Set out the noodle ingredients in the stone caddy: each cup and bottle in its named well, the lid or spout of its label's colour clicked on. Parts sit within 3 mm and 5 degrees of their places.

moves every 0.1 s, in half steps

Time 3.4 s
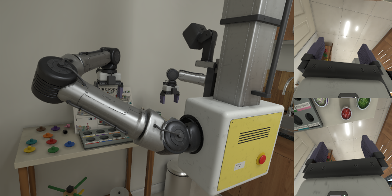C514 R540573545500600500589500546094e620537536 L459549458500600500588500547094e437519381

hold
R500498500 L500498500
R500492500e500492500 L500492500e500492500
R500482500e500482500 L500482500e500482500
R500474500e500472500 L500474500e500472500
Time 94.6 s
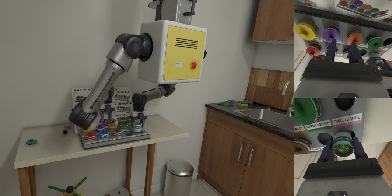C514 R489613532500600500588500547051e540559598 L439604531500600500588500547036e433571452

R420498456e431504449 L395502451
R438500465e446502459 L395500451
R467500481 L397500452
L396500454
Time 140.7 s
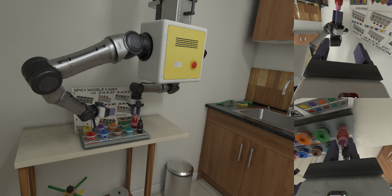C514 R486601554500600500588500547028e549555606 L450581512552517584415500553070e411522412

hold
hold
R499498502500500500478
hold
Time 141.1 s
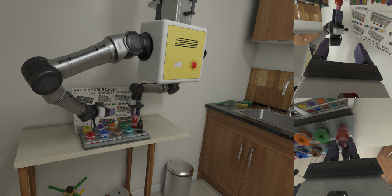C514 R486601554500600500588500547028e549556605 L450581512552517584415500553070e411522412

hold
hold
hold
hold
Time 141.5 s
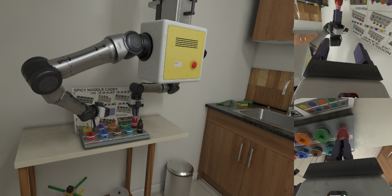C514 R486601554500600500588500547009e549555606 L450581512552517584415500553070e411522412

hold
R501504498500500500497
R501504498500500500497
R501502498500500500497
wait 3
R500508500
R500514500
R503526500
R503536500
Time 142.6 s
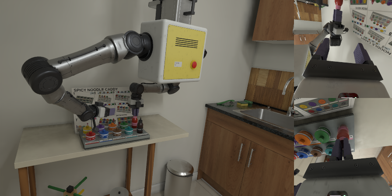C514 R486601554500600500588500547008e549556605 L450581512552517584415500553070e411521412

R503536500
hold
R504520498
R504504498
R503496500
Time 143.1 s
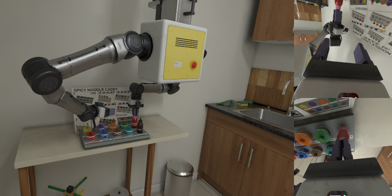C514 R486601554500600500588500547008e549556605 L449581512552517584415500553070e411522412

R503490500
R500488500
hold
hold
